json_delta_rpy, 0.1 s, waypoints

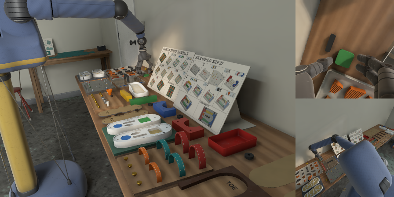R 923 1 5, 0 0 -100, -97 -22 0, 66, tips 0 -45 173, 15 43 174, -15 43 173. Base. Camera -34 -1858 474, 43 84 -32, 87 -48 -9

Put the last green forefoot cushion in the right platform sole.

{"arm": {"position": {"x": 0.0, "y": 0.0, "z": -6.0}, "rotation": {"roll": -0.1, "pitch": -0.1, "yaw": 0.5}, "thumb": {"thumb_x": 0.0, "thumb_y": 0.8, "thumb_z": -0.8}, "index": {"index_x": 0.0, "index_y": 0.0, "index_z": 0.1}, "middle": {"middle_x": 0.0, "middle_y": 0.0, "middle_z": 0.1}}}
